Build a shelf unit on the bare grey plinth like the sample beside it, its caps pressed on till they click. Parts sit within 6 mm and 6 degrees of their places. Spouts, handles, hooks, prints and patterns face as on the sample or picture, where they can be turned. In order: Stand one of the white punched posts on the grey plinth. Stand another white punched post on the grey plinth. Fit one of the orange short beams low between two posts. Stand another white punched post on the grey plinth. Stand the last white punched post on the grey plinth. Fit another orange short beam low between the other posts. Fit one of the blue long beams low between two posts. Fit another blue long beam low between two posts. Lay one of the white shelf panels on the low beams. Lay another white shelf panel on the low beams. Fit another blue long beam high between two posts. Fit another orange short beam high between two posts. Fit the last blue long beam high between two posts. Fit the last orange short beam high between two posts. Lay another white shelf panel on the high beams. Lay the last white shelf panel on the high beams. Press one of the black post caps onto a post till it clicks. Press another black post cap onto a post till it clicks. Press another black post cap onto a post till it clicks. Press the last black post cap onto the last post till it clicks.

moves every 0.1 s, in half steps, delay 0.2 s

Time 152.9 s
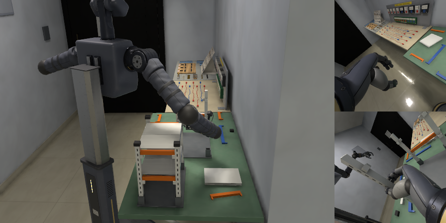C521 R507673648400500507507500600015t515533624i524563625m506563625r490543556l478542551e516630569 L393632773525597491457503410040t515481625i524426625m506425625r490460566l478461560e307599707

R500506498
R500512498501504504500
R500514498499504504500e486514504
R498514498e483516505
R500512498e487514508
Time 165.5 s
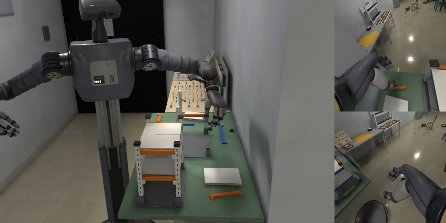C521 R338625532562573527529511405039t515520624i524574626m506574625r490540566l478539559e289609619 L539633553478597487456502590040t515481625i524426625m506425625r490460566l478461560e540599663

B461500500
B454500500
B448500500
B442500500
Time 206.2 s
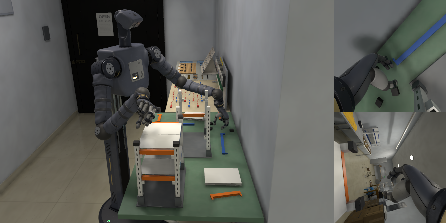C521 R467626538467552421564451441041t515519624i524575625m506574625r490540566l478539560e409664606 L576714725460591509412459523040t515481625i524426626m506425625r490460566l478461560e515650781

L504462510492488501500
L504456512492486501500
L504452514492484503500
L504452514492484503500
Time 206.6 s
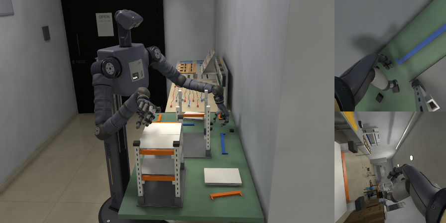C521 R467626538467552421564451441041t515519624i524575625m506574625r490540566l478539560e409664606 L577707727458591502411459518040t515481625i524426626m506425625r490460566l478461560e515648785

L504458512492488503500
L504466510494490503500
L503476506496490501500
L503486504496492501500
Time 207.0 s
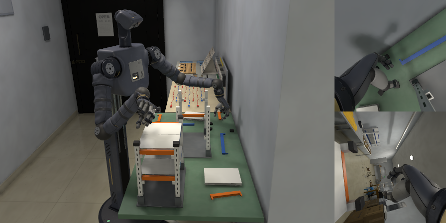C521 R467626538467552421564451441041t515519624i524575625m506574625r490540566l478539560e409664606 L578697729457590491410458510040t515481625i524426626m506425625r490460566l478461560e515646788

L500494502
hold
hold
L500498500
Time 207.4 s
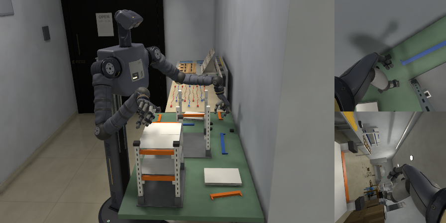C521 R467626538467552421564451441041t515519624i524575625m506574625r490540566l478539560e409664606 L578695730457589488410457507040t515481625i524426626m506425625r490460566l478461560e514645789

R500490500e499490496 L500490500e502488502
R500474500e499474496 L500476500e502474502
R500460500e501460496 L500460500e502462500
R498450500e505456495 L500448500e502456500
R498452500e506456497 L500452500e502456500
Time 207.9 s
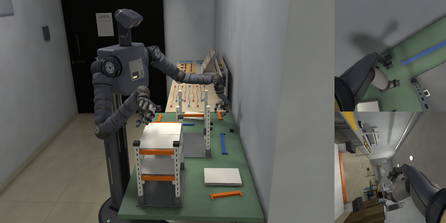C521 R467623538467552421564451441041t515519624i524575625m506574625r490540566l478539560e409659605 L578691730457589488410457507040t515481625i524426626m506425625r490460566l478461560e515640789

R500456500e504458499 L500456500e500458500
R500462500e500460500 L500460500e500460500
R500462500e498460500 L500462500e500462500
R500468500e496462503 L498468500e498462498
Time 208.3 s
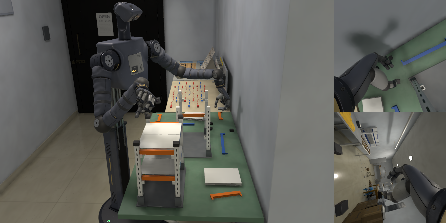C521 R467611538467552421564451441041t515519624i524575625m506574625r490540566l478539560e409650605 L578679730457589488410458507040t515481625i524426626m506425625r490460566l478461560e515631789

R500480500e493470507 L498480500e498470498
hold
hold
hold
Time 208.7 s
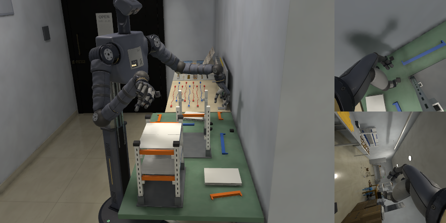C521 R467607538467552421564451441041t515519624i524575625m506574625r490540566l478539560e408644606 L578675730457589488410457507040t515481625i524426626m506425625r490460566l478461560e514625789

hold
hold
R498498500 B497500500
B487500500
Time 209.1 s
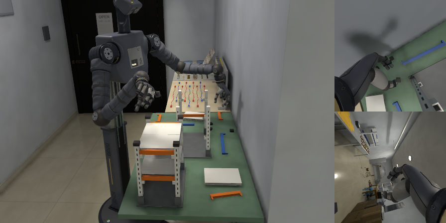C521 R467607538467552421564451441041t515519624i524575625m506574625r490540566l478539560e408644606 L578675730457589488410457507040t515481625i524426626m506425625r490460566l478461560e514625789

L498498500 B474500501
B461500502
B450500502
B443500502
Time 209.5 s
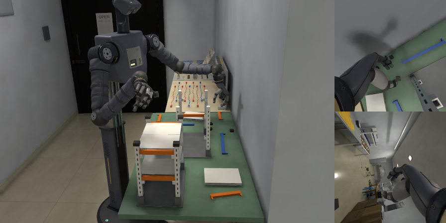C521 R462608541467552421564451441041t515519624i524575625m506574625r490540566l478539560e400644611 L573676733456589489410457507040t515481625i524426626m506425625r490460566l478461560e506625794

B439500502
B438500503
B441500502
B448500502
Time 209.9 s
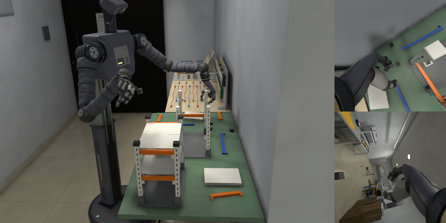C521 R439607555467552421564451441041t515519624i524575625m506574625r490540566l478539560e378644625 L550675748457589488410458507040t515481625i524426626m506425625r490460566l478461560e484625808

B457500501
B468500501
B481500500
B493500501
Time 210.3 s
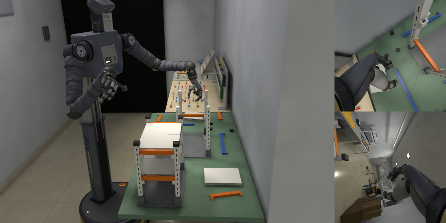C521 R421606567468552421564450442041t515519624i524575625m506574625r490540566l478539560e362644635 L531674760457590488410458507040t515481625i524426626m506425625r490460566l478461560e467625819

B500500504
B501500511
B501500519
B500500526
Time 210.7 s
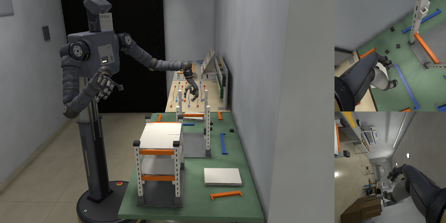C521 R422607568469552420565451442041t515519624i524575625m506574625r490540566l478539560e362644636 L529675762457589488410458506040t515481625i524426626m506425625r490460566l478461560e464625821

R497496507 L495498507 B500500533
B500500540
B500500547
B500500552
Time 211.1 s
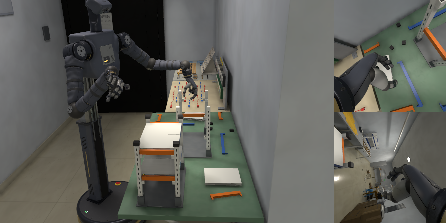C521 R439607575477552418571451449041t515519624i524575625m506574625r490540566l478539560e373644635 L525675779459590483410458496040t515481625i524426626m506425625r490460566l478461560e455625830

R502500500 B500500558
L498500502500498500500 B500500563
B500500568
R498498502 L498500502 B500500572
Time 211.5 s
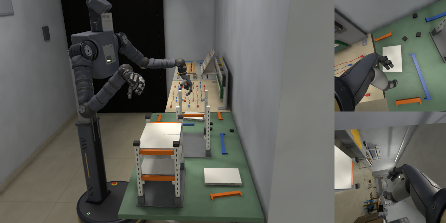C521 R462607585489552415577451460041t515519624i524575625m506574625r490540566l478539560e390644636 L518675800461589477411457483040t515481625i524426626m506425625r490460566l478461560e438625842

R500498502 B499500575
B499500578
L498498500 B500500581
B500500583
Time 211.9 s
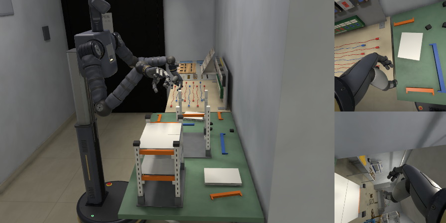C521 R497607612511552415585451480041t515519624i524575625m506574625r490540566l478539560e412644642 L497675834468589468418457461040t515481625i524426626m506425625r490460566l478461560e412625854

R500500500 B500500584
B500500584
R500500500 B500500584
B500500584
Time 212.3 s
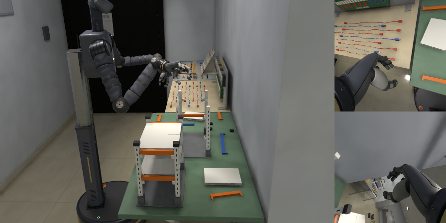C521 R524607647531552420587451502041t515519624i524575625m506574625r490540566l478539560e435644655 L469675862477589461431457442040t515481625i524426626m506425625r490460566l478461560e382625860

B500500583
B500500580
B500500577
B500500575
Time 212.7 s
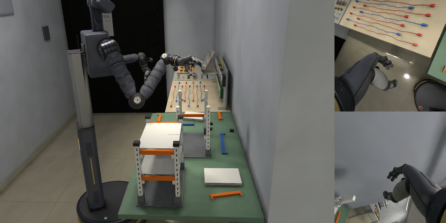C521 R540607682548552429584451521041t515519624i524575625m506574625r490540566l478539560e453644673 L439675880487589457445457428040t515481625i524426626m506425625r490460566l478461560e351625858

B500500571
B500500566
B500500561
R499500496 L502500500 B499500556
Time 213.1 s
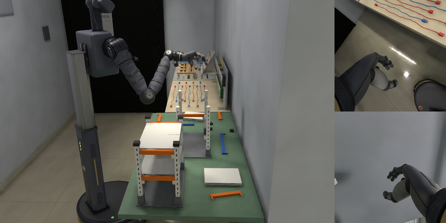C521 R548607720562552442578451539041t515519624i524575625m506574625r490540566l478539560e465644691 L406675891496589455462457418040t515481625i524426626m506425625r490460566l478461560e325625850

B499500551
B500500545
B500500538
R502500500 L502500500 B500500531
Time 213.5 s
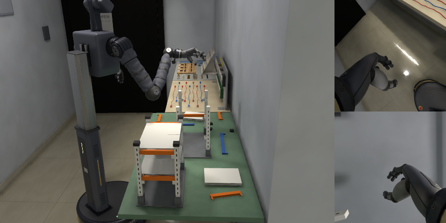C521 R548607749571552453570451552041t515519624i524575625m506574625r490540566l478539560e470644706 L380675894504589455476457413040t515481625i524426626m506425625r490460566l478461560e308625841

B500500524
R502500498 B500500518
R501500496 L504498499500502500500 B500500510
hold
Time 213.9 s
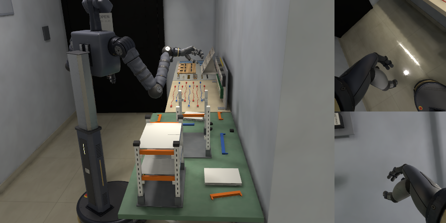C521 R546607765575552460565451558041t515519624i524575625m506574625r490540566l478539560e473644713 L365675893508589456485457411040t515481625i524426626m506425625r490460566l478461560e300625836

hold
R498508502498498502500 B500500500
R491516508497496507500
R482528513494492513500
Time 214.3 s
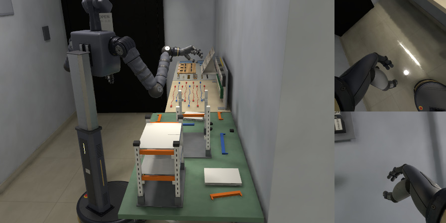C521 R546607766576552460565451558041t515519624i524575625m506574625r490540566l478539560e473644713 L365675893508589456485457411040t515481625i524426626m506425625r490460566l478461560e300625836

R474540516491486518500
R467556522489482520500
R460568527489478520500
R454576530487474520500
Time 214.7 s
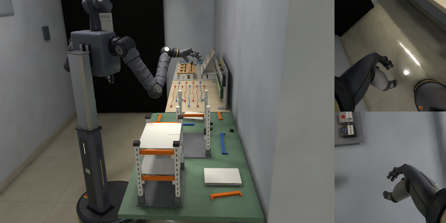C521 R542614769573557463564461566041t515519624i524575625m506574625r490540566l478539560e470646712 L364675893508589456485457411040t515481625i524426626m506425625r490460566l478461560e300625836

R450578532487472518500
R452576530485472519500
R456572527484470517500
R459566525486468514500
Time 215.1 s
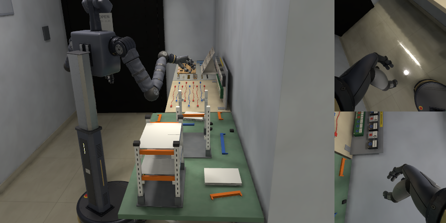C521 R531631776571564471554477581041t515519624i524575625m506574625r490540566l478539560e464649707 L364675893508589456485457411040t515481625i524426626m506425625r490460566l478461560e300625836

R463562522486468514500
R465556520484468515500
R466552518484468513500
R468550517483468511500
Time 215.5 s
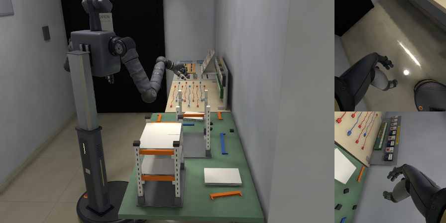C521 R523645782569569480535492593041t515519624i524575625m506574625r490540566l478539560e463648700 L364675893508589456485457411040t515481625i524426626m506425625r490460566l478461560e300625836

R470546515483468509500
R470544513483468509500
R472542513485466510500
R472542513485466510500
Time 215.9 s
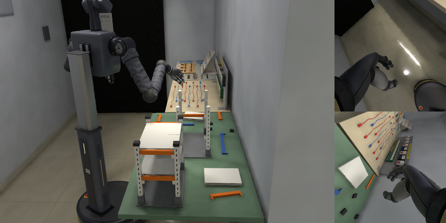C521 R516656785568572487512507599041t515519624i524575625m506574625r490540566l478539560e466645695 L364675893508589456485457411040t515481625i524426626m506425625r490460566l478461560e300625836

R474540512483468509500
R473540510483468509500
R471540511483468509500
R471540511483468509500
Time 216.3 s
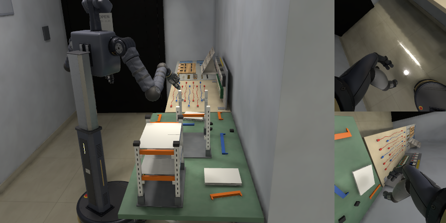C521 R509665789565576494487519597041t515519624i524575625m506574625r490540566l478539560e471642693 L364675893508589456485457411040t515481625i524426626m506425625r490460566l478461560e300625836

R471542511483468511500
R471544509483468511500
R469544509484466513500
R469544509484468513500
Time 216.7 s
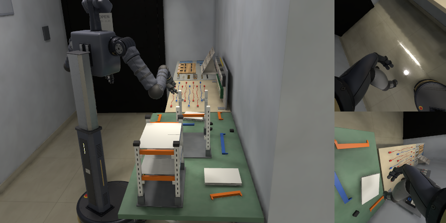C521 R502676791560580500460530586041t515519624i524575625m506574625r490540566l478539560e476639695 L364675893508589456485457411040t515481625i524426626m506425625r490460566l478461560e300625836

R467546509484468513500
R465548510486468514500
R465550510486468514500
R463552508484470515500
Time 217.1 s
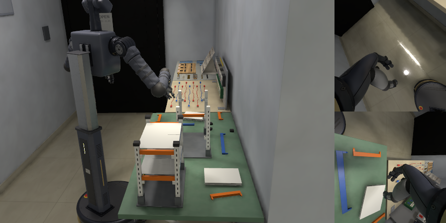C521 R496685793553585504440535572041t515519624i524575625m506574625r490540566l478539560e479638699 L364675893508589456485457411040t515481625i524426626m506425625r490460566l478461560e300625836

R461552508484470517500
R463552508487470518500
R465550508489470520500
R465548508489470522500
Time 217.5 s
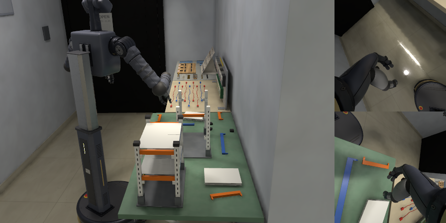C521 R487696795541591505421533552041t515519624i524575625m506574625r490540566l478539560e479639707 L364675893508589456485457411040t515481625i524426626m506425625r490460566l478461560e300625836

R467546507487472522500
R471544507490474524500
R475540506490474526500
R479534505492474526500
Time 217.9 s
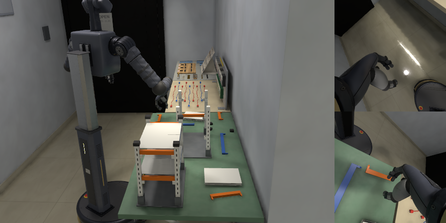C521 R478708797523597504406521528041t515519624i524575625m506574625r490540566l478539560e478641717 L364675893508589456485457411040t515481625i524426626m506425625r490460566l478461560e300625836

R483528505494476525500
R486524502496482523500
R490518502497490517500
R494516501497494509500
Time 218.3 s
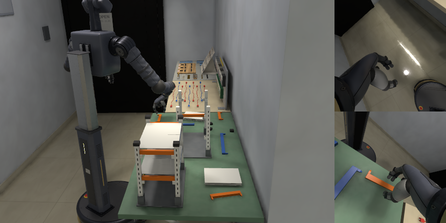C521 R474714798506600501401505512041t515519624i524575625m506574625r490540566l478539560e476641728 L364675893508589456485457411040t515481625i524426626m506425625r490460566l478461560e300625836

R496516501
hold
R500504500
hold
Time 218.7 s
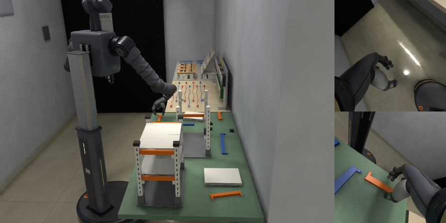C521 R472718798500600500400500508041t515519624i524575625m506574625r490540566l478539560e475641732 L364675893508589456485457411040t515481625i524426626m506425625r490460566l478461560e300625836

hold
R500508500
R500518498
R498528500
R500530500
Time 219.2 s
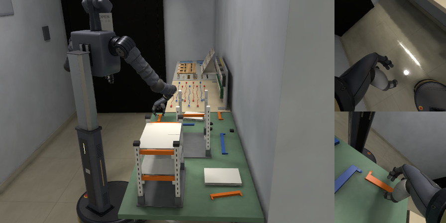C521 R472720798500600500400500508041t515519624i524575625m506574625r490540566l478539560e475641732 L364675893508589456485457411040t515481625i524426626m506425625r490460566l478461560e300625836

R500522500
R500514500
hold
hold
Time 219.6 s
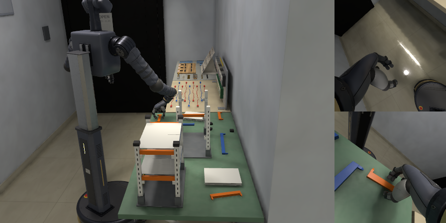C521 R472725798500600500400500508041t515519624i524575625m506574625r490540566l478539560e473642735 L364675893508589456485457411040t515481625i524426626m506425625r490460566l478461560e300625836

hold
Rt499504500i500497500m500496500
Rt499512500i500489500m500488500
Ri500489500m500488500
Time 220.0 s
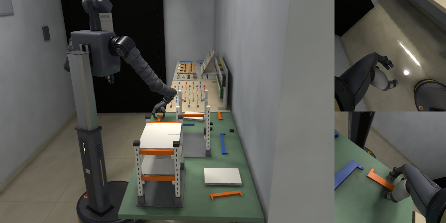C521 R472725798500600500400500508037t515520624i524573625m506572625r490540566l478539560e473642735 L364675893508589456485457411040t515481625i524426626m506425625r490460566l478461560e300625836

Rt500512500i500488500m500489500
Rt500505500i500495500
Rt500502500i500496500m500499500
R498504498t501507497i499498499m500497498l501500499
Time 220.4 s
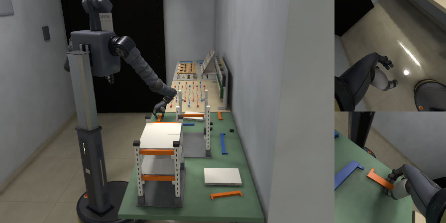C521 R472725798500600500400500508018t515529625i524561626m506561626r490540566l478539560e473642735 L364675893508589456485457411040t515481625i524426626m506425625r490460566l478461560e300625836

Rt501514495i499496498m500494497r500500497l501500497
Rt502519493i498494497m499492496
Rt502517495r500500497l501500497
Ri499493498r500500497l501501497
Ri499492498m500492497
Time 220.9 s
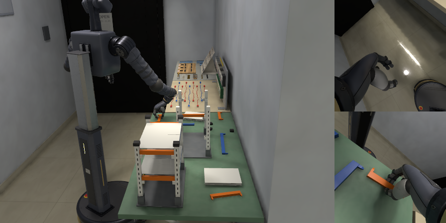C521 R472725798500600500400500508015t515531624i523561625m506560625r490540563l479539557e473642735 L364675893508589456485457411040t515481625i524426626m506425625r490460566l478461560e300625836

Rr500500497l500500498
Rr500501497l500500498
R500498500
R500494498
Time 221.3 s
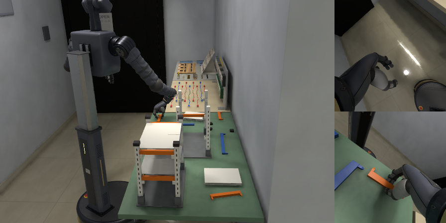C521 R472725798500600500400500508015t515530624i523561625m506560625r490540560l479540554e473642735 L364675893508589456485457411040t515481625i524426626m506425625r490460566l478461560e300625836

R501486494t501516495r500501498l500501499
R502480486
R505474467502502500500
R508470446503504495500r499501499l500501499
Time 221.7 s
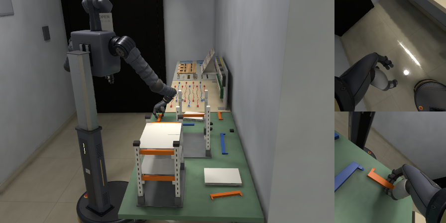C521 R472723797500600500400500508015t515531624i523561625m506560625r490541557l479541552e474642732 L364675894508589456485457411040t515481625i524426626m506425625r490460566l478461560e300625836

R508470422506508487500
R507472404511514478500
R504474396514520473500
R502472398514522473500
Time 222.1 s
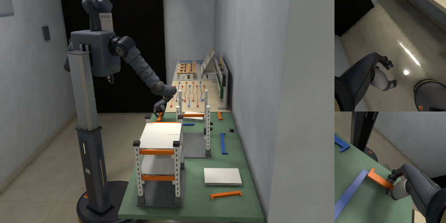C521 R474717781510599504401509515015t515531624i523561625m506560625r490542556l478542551e477641708 L365675894508589456485457411040t515481625i524426626m506425625r490460566l478461560e300625836

R500472401512526476500
R501474403509528478500e488440374
R500476401505530481500e484434389
R500476397501532484500e486424401
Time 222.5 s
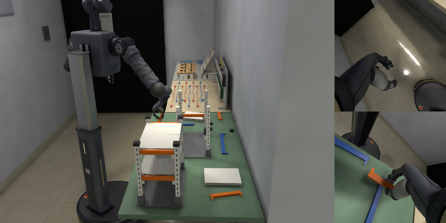C521 R476711759530595509410525534015t515531624i523561625m506560625r490542556l478542551e476630677 L364675893508589456485457411040t515481625i524426626m506425625r490460566l478461560e300625836

R499476395496534486500e488422415
R500478397492534489500e487426429
R500480401489534492500e482432440
R501482405485534494500e478440451
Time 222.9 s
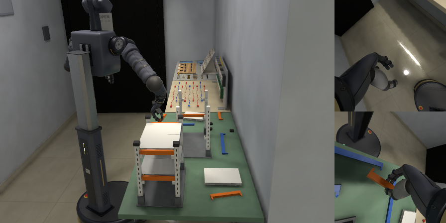C521 R476706739540592500422534553015t515531624i523561625m506560625r490542556l478542551e473614658 L364675893508589456485457411040t515481625i524426626m506425625r490460566l478461560e300625836

R506482410481534495500e477450459
R514482413479532493500e477460469
R521484418477530494500e482466477
R528484425475530496500e487472482
